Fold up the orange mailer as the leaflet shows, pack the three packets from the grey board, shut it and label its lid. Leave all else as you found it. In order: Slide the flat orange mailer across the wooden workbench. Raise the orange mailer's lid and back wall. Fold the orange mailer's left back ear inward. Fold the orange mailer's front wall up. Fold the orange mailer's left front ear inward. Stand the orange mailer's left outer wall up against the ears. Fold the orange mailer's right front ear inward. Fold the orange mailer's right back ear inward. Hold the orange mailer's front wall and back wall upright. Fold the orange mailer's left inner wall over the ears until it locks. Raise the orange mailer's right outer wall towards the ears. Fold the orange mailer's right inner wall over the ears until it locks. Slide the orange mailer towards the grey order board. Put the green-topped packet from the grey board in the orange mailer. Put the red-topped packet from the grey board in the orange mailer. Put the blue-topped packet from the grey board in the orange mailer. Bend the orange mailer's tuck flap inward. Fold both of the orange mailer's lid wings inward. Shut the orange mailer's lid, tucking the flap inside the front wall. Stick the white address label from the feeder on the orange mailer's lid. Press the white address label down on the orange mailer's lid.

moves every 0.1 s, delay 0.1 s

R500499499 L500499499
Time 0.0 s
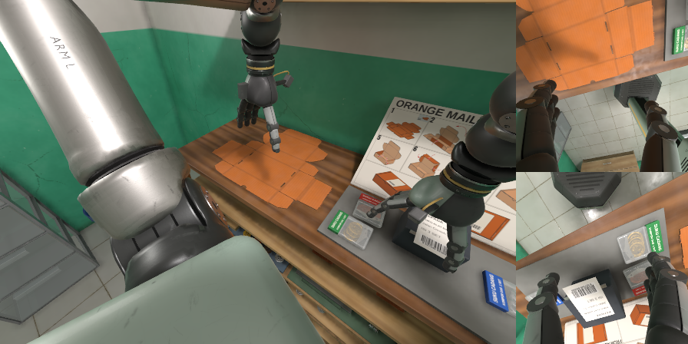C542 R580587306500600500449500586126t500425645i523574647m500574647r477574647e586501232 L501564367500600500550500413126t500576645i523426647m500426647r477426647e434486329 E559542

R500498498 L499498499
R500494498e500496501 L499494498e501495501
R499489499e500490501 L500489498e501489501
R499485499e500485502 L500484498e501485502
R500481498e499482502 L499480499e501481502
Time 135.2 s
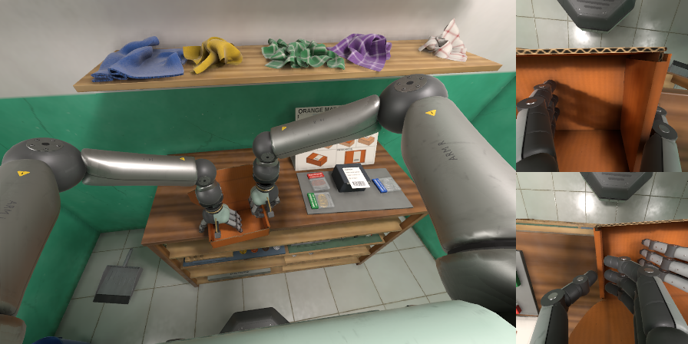C548 R505651348499600504403500475011t500484643i523513645m500512645r477512645e567540332 L464672338500600500401500487126t500576645i523426647m500426647r477426646e407558313 E493548

Rt500498501i500503501r500503501
hold
hold
R502500500m500501500r500501500
Lm500504502
Lr500504502
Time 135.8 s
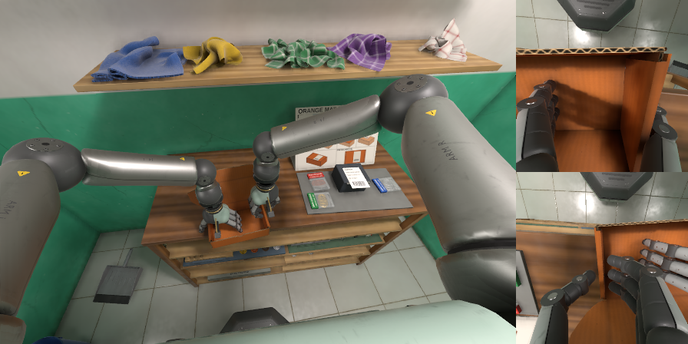C548 R505651348499600504403500475018t500481645i523517646m500517646r477517646e567540332 L464672338500600500401500487126t500576645i523426647m500426647r477426646e407558313 E493548

hold
Li500513504
Rt500503500i500497500m500497500r500498500
Rt500505500i500495500m500496500r500496500
Rm500496500
Rt500505500i500495500m500496500r500496500
Rt500505500i500495500m500496500r500496500
Rt500505500i500495500m500496500r500496500 Lm500504501
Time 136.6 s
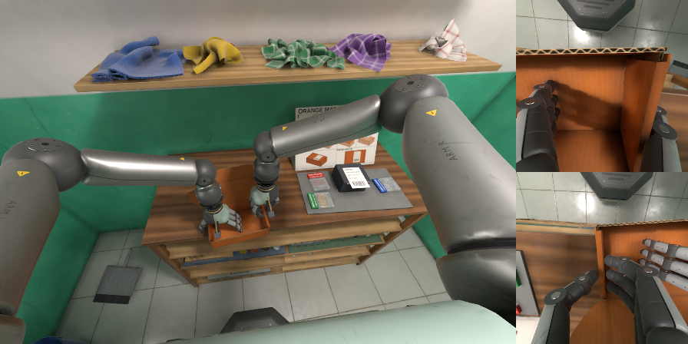C548 R505651348499600504403500475010t500486645i523512646m500514646r477514646e567540332 L464672338500600500401500487126t500576645i523426647m500426647r477426647e407558313 E493548

Rt500505500i500495500m500495500r500496500 Lt500499501
Rt500505500i500495500m500495500r500496500
R501503500t500505500i500496500m500495500r500496500 Lt500498501
R501506499m500495500r500496500
R501507499t500502499m500499500r500499500
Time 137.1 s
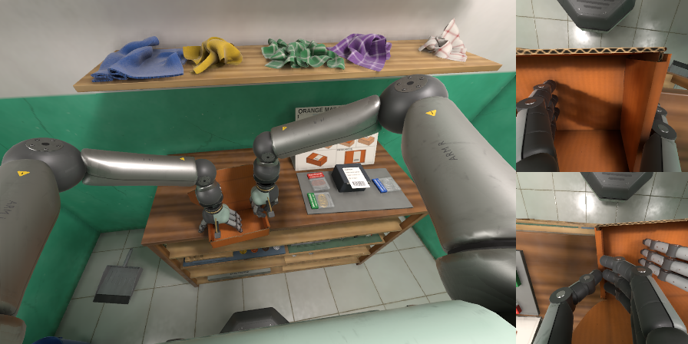C548 R506652348499600504403500475000t500492645i523506647m500508647r477508646e567541332 L464672338500600500401500487126t500577644i523426647m500426646r477426647e407558313 E493548

R501506500t500507497i500496499m500495498r500497499 Lt500496501
R502507500m500496498r500498499 Lr500505501
R502509500 Lt500497501
R502511501t500507497i500497499m500495498 Li500513504
R502512501t500508497i500496499r500499500
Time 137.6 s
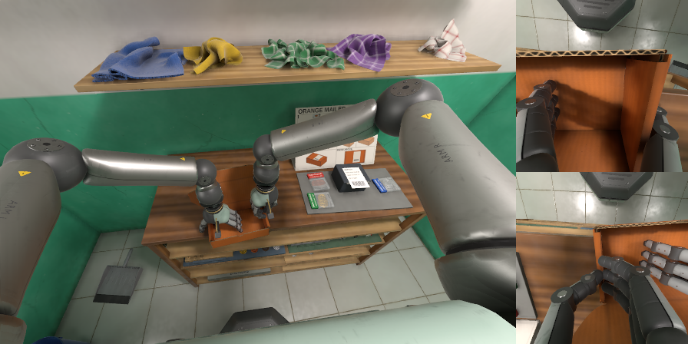C548 R505654348499600504403500475000t500493645i523504646m500507647r477505646e567542333 L464672338500600500401500487126t500575645i523426647m500426646r477426646e407559314 E493548

R503513500t500508497m500494498r500498500
R503514500t500509496i500495499r500498499 L499513494t500499501r500504502
hold
Rt500510495i500494498m500493497r500497498
Lr500504502
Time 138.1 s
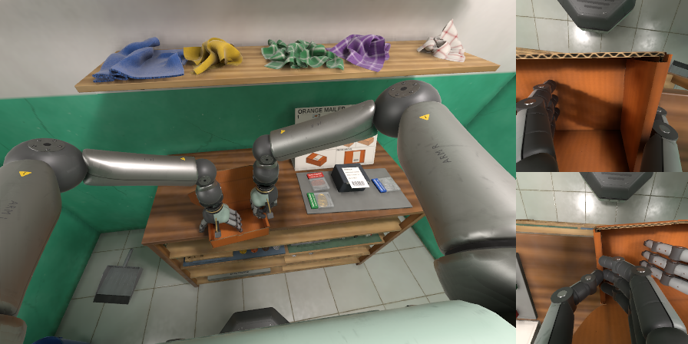C548 R505654349499600503403500475000t500494644i523505646m500507647r477504645e566543334 L464672339500600500401500487126t500576645i523426646m500426646r477426646e407559314 E493548

R502515500t500512495i500493498m500492497
Lm500504502
Rt500514494i500492498m500491496r500496498
hold
R503514500t500515493i500491497r500495498
Lt500497501m500504502r500505502
Rt500517492i500490497m500490496r500494498
hold
R502513500t500515492i500491497m500491496r500495498 L499505494498502506500t500499501i500508502m500505501r500505501
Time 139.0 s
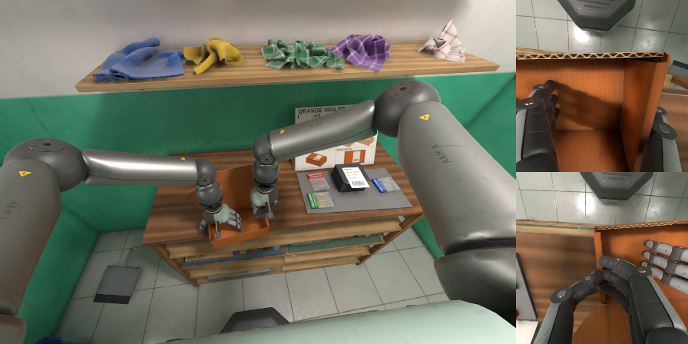C548 R505654349499600503403500475000t500494644i523505645m500507647r477504645e566543334 L464672339500600501401500487126t500575645i523426646m500426647r477426647e407559314 E493548

R502509500t500505497i500500499m500499498r500503500 L498488494498501505500t500501500i500508500m500507500r500507500
R503506500500500499500t500491500i500510501m500509499r500512501 L497471496499501503500t500501500i500509500m500510500r500510500
R502504500t500485501i500514501m500512500r500515501 L496458498500500500500i500508499m500510499r500510499
R501501499t500482502i500516502r500516502 L489459493501499495500i500509499m500510499r500510499
R501498498t500481503i500511501r500509501 L477466487502498489500i500510500m500510500r500510500e450480470
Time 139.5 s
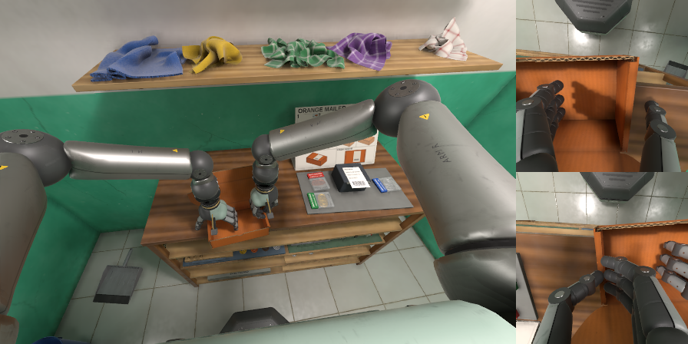C548 R505654347500600503403501475003t500492642i523511646m500513646r477512646e566543332 L462661336500600500401500487122t500576645i523437647m500436647r477436647e403552311 E493548

R500497498500500500500t500484502i500504500r500503500 L467473483503498484500i500511500m500510500r500511500e434485453
R499495498t500495501 L462477480503497481500i500511500m500511500r500511500e432493439
R499497498501500500500t500501500i500499500 L461479479504497479500i500511500m500511500r500512500e435501426
R501506497503500501500t500504500 L460479479504497478500i500511500m500511500r500512500
R502514495506501502500t500504500 L460479480504497479500i500511500m500511500r500512500
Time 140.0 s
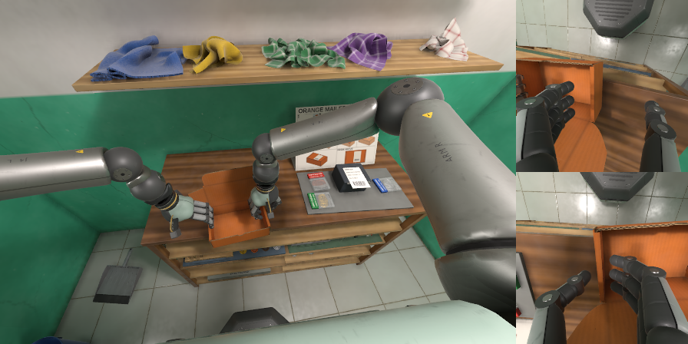C548 R506653347500600503403501475027t500475645i523520646m500519647r477520646e567542332 L446645328529596506406530484106t500576645i523452647m500452647r477452647e369546283 E493548

R503521493509501503500 L466482483503497482500i500512500m500512500r500512500
R504523494509501503500 L472486486503497485500i500512500m500512500r500512500
R503514496506501502500 L485492492i500512500m500512500r500512500
L496498498500500498500i500512500m500512500r500511500
Lt500490503i500503499m500503499r500503499
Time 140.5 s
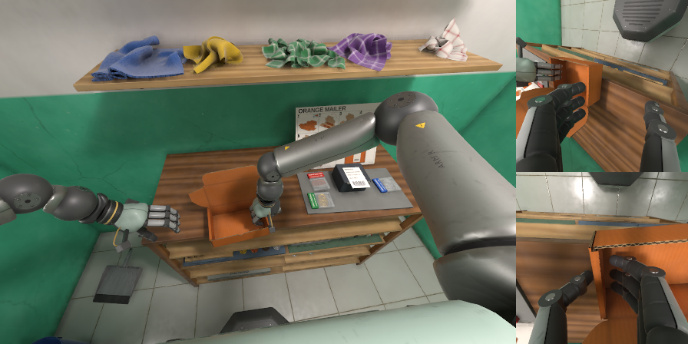C548 R506662345497599516403500477023t500479645i523520647m500519647r477520646e569548332 L429637321555582513420557482090t500576645i523469647m500468647r477469647e355550249 E493548

Lt500473505i500509497m500509497r500508497
Lt500497500i500502500m500502500r500502500
Lt500500498i500502501m500503501r500502501
R500499498 L502500498t500504496
R500499498 Lt500496497
